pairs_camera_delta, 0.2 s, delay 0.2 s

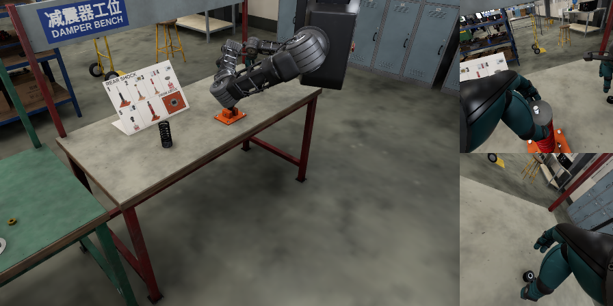R 123 -501 1961, 11 80 59, -11 -58 81, 77, tips 15 1 124, 24 92 125, 7 93 125, -10 40 66. L -4 -426 1665, 27 54 80, 73 42 -53, 50, tips 15 -13 124, 24 -78 126, 6 -78 125, -10 -43 55. Base. Camera 1748, -3 -80 -60

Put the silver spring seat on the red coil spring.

R: position x=+0 y=+0 z=+0 grip=+1 thumb thumb_x=+0 thumb_y=+0 thumb_z=+0 index index_x=+0 index_y=+0 index_z=+0 middle middle_x=+0 middle_y=+0 middle_z=+0 ring ring_x=+0 ring_y=+0 ring_z=-1 | L: position x=+0 y=+0 z=+0 grip=+28 thumb thumb_x=+0 thumb_y=+14 thumb_z=+0 index index_x=+0 index_y=-16 index_z=+0 middle middle_x=+0 middle_y=-15 middle_z=+0 ring ring_x=+0 ring_y=+3 ring_z=+5 | base forward=+0 left=+0 turn_left=+0.0
